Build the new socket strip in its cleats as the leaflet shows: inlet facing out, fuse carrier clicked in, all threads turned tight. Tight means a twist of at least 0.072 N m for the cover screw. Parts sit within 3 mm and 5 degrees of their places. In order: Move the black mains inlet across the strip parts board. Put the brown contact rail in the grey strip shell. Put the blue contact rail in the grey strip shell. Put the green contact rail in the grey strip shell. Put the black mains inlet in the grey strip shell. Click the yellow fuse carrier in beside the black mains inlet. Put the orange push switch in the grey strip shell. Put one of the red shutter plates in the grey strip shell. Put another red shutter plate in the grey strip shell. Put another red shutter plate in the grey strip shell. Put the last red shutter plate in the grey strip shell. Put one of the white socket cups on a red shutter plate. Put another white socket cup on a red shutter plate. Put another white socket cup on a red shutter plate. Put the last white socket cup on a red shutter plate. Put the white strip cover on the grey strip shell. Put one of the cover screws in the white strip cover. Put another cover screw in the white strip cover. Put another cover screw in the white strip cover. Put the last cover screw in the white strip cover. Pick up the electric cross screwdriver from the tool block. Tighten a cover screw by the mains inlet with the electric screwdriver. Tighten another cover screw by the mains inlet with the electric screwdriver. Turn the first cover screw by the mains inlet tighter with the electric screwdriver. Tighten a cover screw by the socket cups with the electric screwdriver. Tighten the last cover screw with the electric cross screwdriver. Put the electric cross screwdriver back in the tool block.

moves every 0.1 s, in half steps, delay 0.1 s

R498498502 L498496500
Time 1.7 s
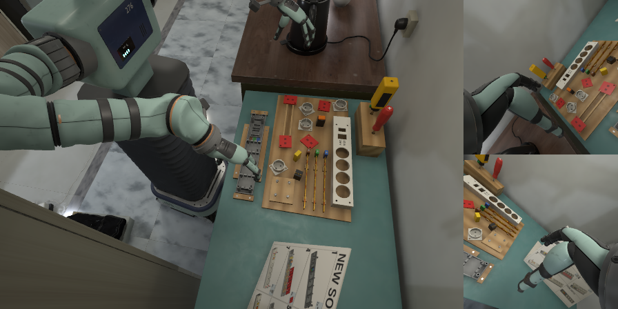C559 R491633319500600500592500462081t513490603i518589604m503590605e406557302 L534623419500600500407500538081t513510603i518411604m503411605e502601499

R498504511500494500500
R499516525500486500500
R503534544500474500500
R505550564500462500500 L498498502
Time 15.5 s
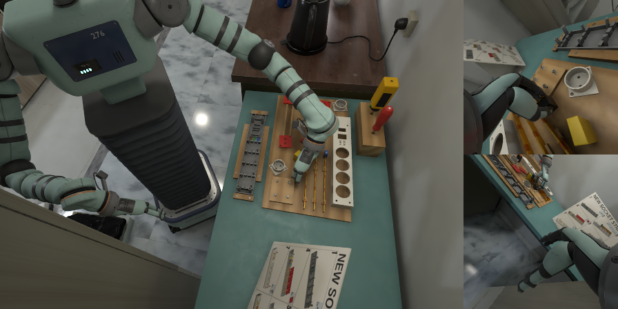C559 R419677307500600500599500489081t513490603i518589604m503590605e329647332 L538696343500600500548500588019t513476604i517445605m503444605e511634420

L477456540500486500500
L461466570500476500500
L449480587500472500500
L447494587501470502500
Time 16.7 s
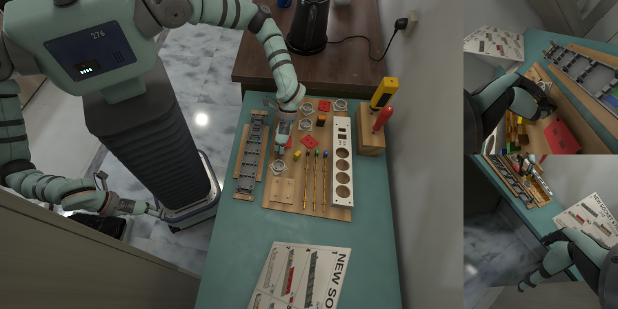C559 R420677307500600500599500489081t513490603i518589604m503590605e329647332 L524692367500600501520499598019t513476604i517445605m503444605e511627456

hold
hold
L498506501
L498514501500502500500
L498514501501502502500
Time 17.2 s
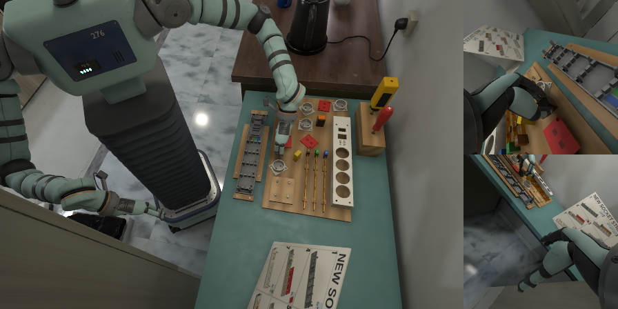C559 R419677307500600500599500489081t513490603i518589604m503590605e329647332 L524693367500600501520499598019t513476604i517445605m503444605e511628455

L498508501t500486496i500509498m500504499
L498502501t500495499i500503500m500501500
Lt500501500i500499500m500499500
Lt500501500m500499500
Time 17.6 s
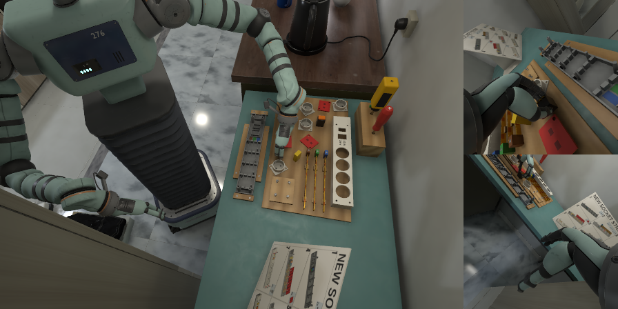C559 R419677307500600500599500489081t513490603i518589604m503590605e329647332 L524696367499600501521499598020t512477604i517445605m503444605e510629454

Lt500502500i500498500m500498500
Lt500502500i500498500m500498500
Lt501505500i500495500m500495500
hold
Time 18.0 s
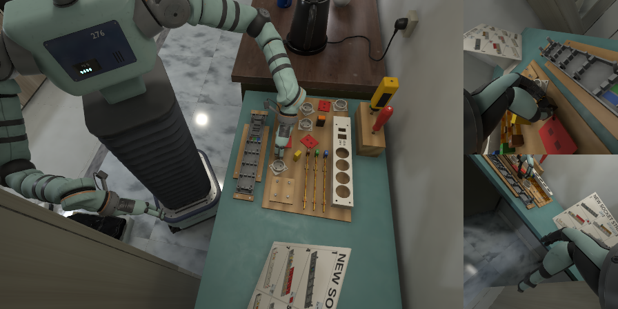C559 R419677307500600500599500489081t513490603i518589604m503590605e329647332 L524696367499600501521499598024t512479604i517442605m503442605e510630454

hold
Lt500502500
L499494502i500499500
L499480502
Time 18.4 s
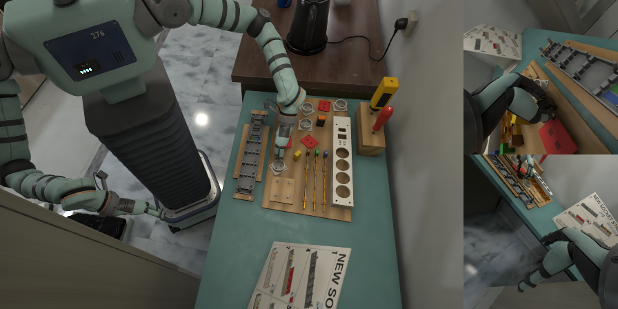C559 R419677307500600500599500489081t513490603i518589604m503590605e329647332 L524696367499600501521499598033t513483604i517438605m503438605e510630454

L496466501
L496462501
L498466501
L498474501
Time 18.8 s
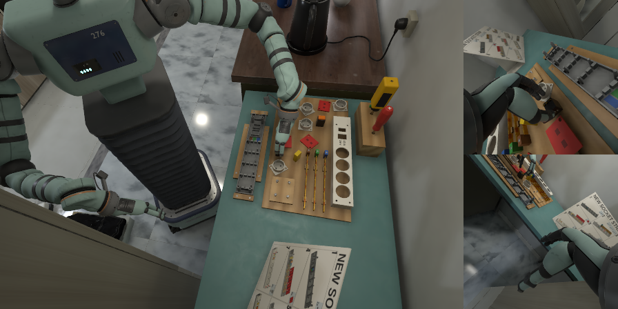C559 R419677307500600500599500489081t513490603i518589604m503590605e329647332 L524689367499600501521499598034t513484604i517438605m503438605e512626456

L496482501
L498488501
L498490501
hold
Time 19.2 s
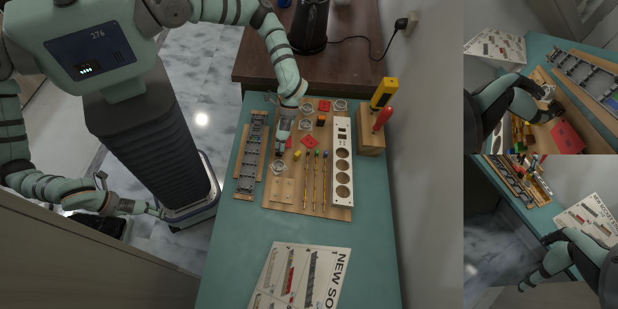C559 R419677307500600500599500489081t513490603i518589604m503590605e329647332 L524686367499600501521499598034t513484604i517438605m503438605e513623456

hold
hold
L503486497500490500500
L509476489500476500500t500497500i500503500m500503500
L516484483498460499500t500492500i500508500m500508500
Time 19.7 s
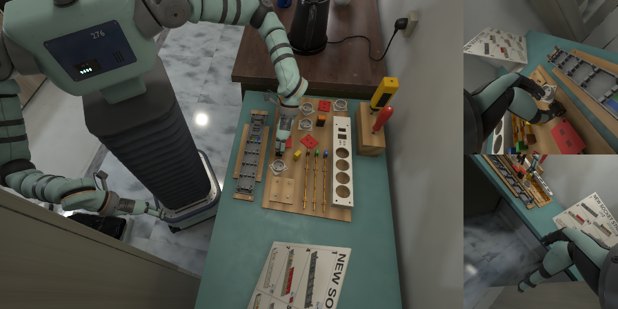C559 R419677307500600500599500489081t513490603i518589604m503590605e329647332 L525685367499600501518499598034t513484604i517438605m503438605e513622456

L520500477498448499500m500506500e496516493
L523506474498444499500t500494499i500503499m500502499e488536487
L525506472495442497500t499500500i500502500m500502500
L523506472497442497500t500497500i500504500m500505500
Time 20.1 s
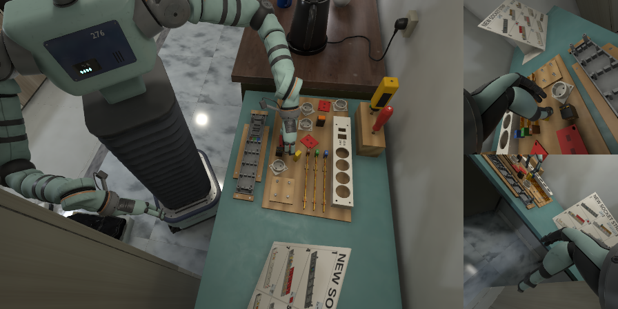C559 R419677307500600500599500489081t513490603i518589604m503590605e329647332 L530685362499600500482500598020t513476604i517445605m503444605e513625455

L523506474497442497500i500503500m500504500
L525504473497442497500t500496500i500504500m500504500
L523506474497442497500m500501500
L523508474499442496500t501491497i500507498m500503499
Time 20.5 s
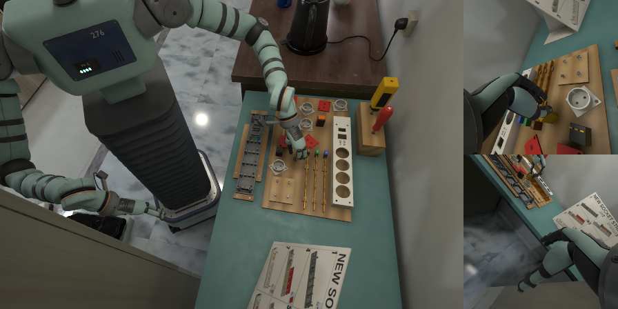C559 R419677307500600500599500489081t513490603i518589604m503590605e329647332 L536687355501600497442503581013t513474604i517448605m503448605e508636448

L523506472499442496500t499500500i500501500m500501500
L523506472499442496500t500495499i500503499m500502499
L523508474501442496500t499503502i500497501m500499501
L518512478501450496500
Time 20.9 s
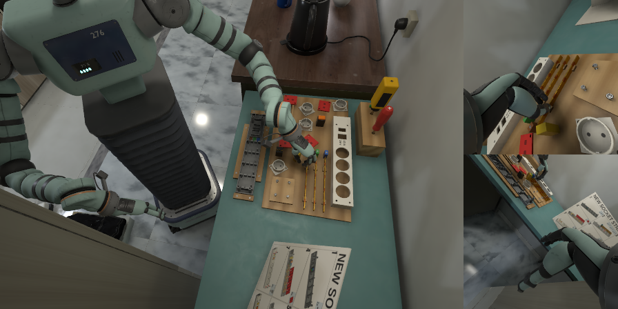C559 R419677307500600500599500489081t513490603i518589604m503590605e329647332 L542689349504600497413505548006t513470603i517452605m503450605e502646435

L513514481501462496500t500503501
L506514492501478498500
L499512498499490498500
L498506501
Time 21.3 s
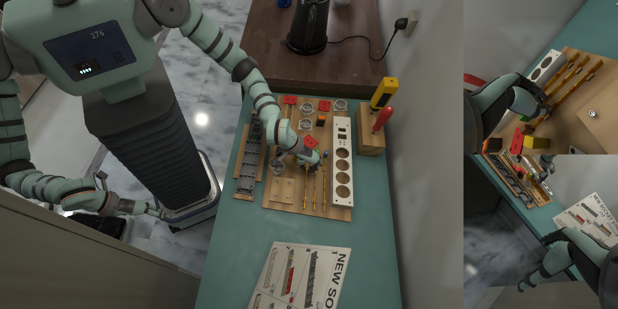C559 R419677306500600500599500489081t513490603i518589604m503590605e329647332 L545692345506600499403507521010t513472605i517450605m503449605e497651423

L499502502
hold
hold
hold
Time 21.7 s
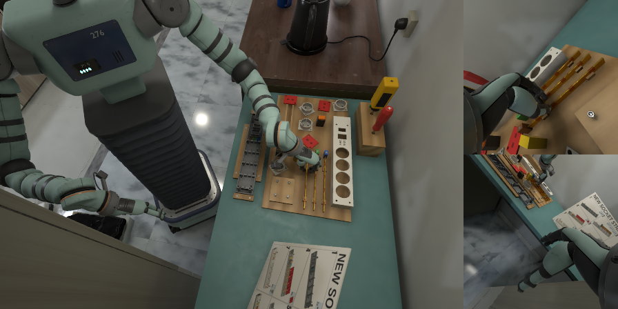C559 R419677307500600500599500489081t513490603i518589604m503590605e329647332 L546694345507600498402507520010t513472605i517450605m503449606e497651422

L498512501
L500524500
L500520500
L498512501
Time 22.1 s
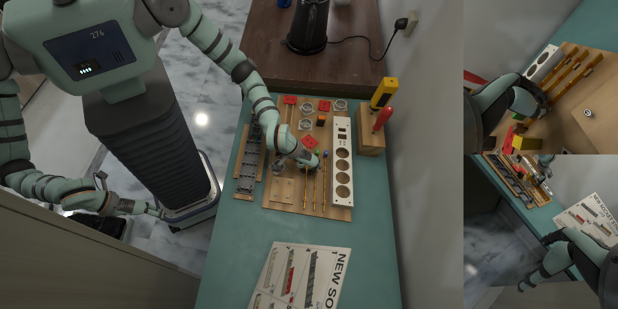C559 R419677307500600500599500489081t513490603i518589604m503590605e329647332 L546698345507600498402507520010t513472605i517450605m503449606e496651422

hold
L499498502
Lt500496500i500502500m500503500
Lt500494500i500505500m500506500
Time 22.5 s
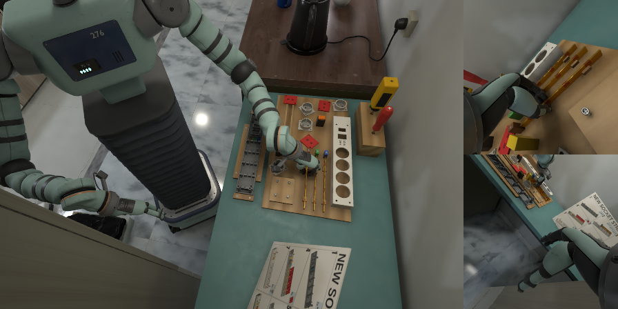C559 R419677307500600500599500489081t513490603i518589604m503590605e329647332 L546699345507600498402507520010t513472605i517450605m503449606e496652422

hold
Lt500495500i500505500m500506500
Lt500500499i500505500
Lt500494498i500503499m500502499
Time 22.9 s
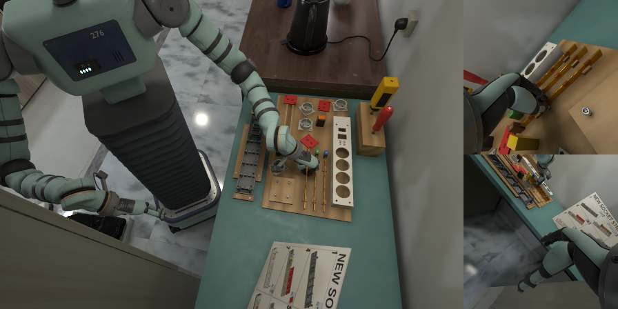C559 R419677307500600500599500489081t513490603i518589604m503590605e329647332 L546699345507600498402507520000t513468605i517454606m503455606e496652422

Lt501488496i500505497m501503497
Lt502484494i500506496m501504497
hold
L498492501i499508497m500506498
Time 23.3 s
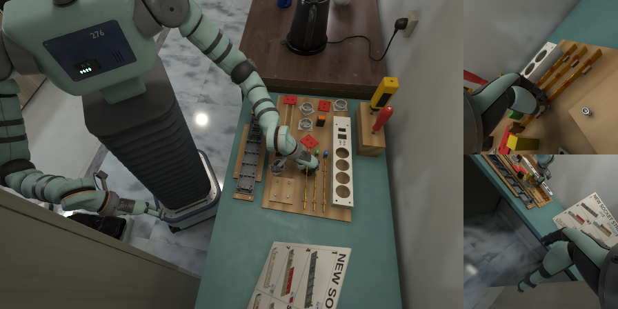C559 R419677307500600500599500489081t513490603i518589604m503590605e329647332 L546699345507600498402507520000t513466604i518455605m504455605e496652422

L498476501m500506497
L495458504t501487495
L482442510
L463434515502500499500e496506516
